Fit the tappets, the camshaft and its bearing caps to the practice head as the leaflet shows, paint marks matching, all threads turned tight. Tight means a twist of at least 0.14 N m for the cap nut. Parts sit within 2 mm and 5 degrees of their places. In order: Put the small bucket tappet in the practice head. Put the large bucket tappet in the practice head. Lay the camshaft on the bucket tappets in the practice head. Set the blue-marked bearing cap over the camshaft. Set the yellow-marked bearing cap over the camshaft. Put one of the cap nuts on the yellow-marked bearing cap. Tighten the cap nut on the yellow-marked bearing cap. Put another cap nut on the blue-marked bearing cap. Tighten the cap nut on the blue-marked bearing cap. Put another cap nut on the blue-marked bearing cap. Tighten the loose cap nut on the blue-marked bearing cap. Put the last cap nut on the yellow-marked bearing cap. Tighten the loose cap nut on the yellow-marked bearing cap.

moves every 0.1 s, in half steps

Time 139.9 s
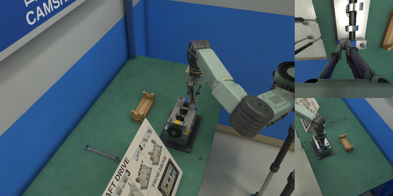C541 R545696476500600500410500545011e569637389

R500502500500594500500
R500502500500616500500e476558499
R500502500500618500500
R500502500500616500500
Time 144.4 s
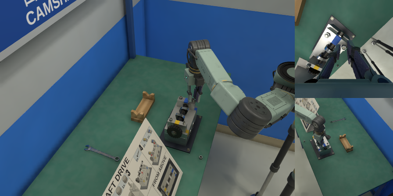C541 R545696476500600500592500538019e568638389

R500500500500384500500e498506497
R500500500500384500500e503494501
R500500500500382500500e500500500
R500498500500384500500e502496499
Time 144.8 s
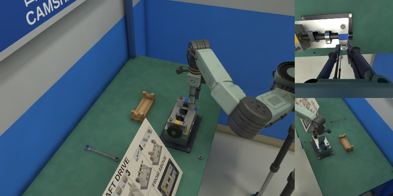C541 R545696476500600500533500595019e568638389

R500498500500386500500e497506499
R500500500500386500500e503494501
R500500500500386500500e502498499
R502498499500386500500e501502497
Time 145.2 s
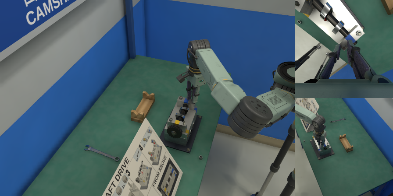C541 R545695476500600500451500587019e568637389

R500500500500386500500e499504498
R500500500500402500500
R501500502500424500481
R500500500500454500500
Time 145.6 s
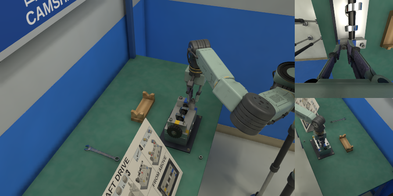C541 R545695476500600500408500540017e570635389

R500500500
hold
hold
hold
